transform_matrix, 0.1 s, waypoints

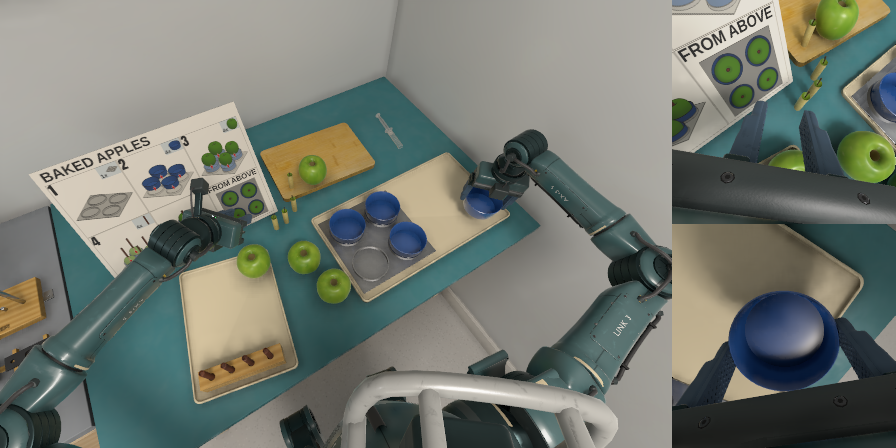R 456 -501 79, 7 -6 -100, -63 -77 0, 92. L 595 94 148, 54 -47 -70, -66 -75 0, 32. Base. Camera 161 54 774, 46 -21 -86, -39 -92 2
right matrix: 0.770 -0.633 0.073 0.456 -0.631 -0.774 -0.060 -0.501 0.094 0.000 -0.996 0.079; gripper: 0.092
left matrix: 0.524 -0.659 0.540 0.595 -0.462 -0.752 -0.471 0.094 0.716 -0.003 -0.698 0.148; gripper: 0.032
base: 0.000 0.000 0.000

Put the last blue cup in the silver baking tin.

right matrix: 0.770 -0.633 0.077 0.444 -0.630 -0.774 -0.064 -0.346 0.100 0.000 -0.995 0.099; gripper: 0.086
left matrix: 0.522 -0.656 0.545 0.595 -0.454 -0.755 -0.473 0.093 0.722 0.000 -0.692 0.148
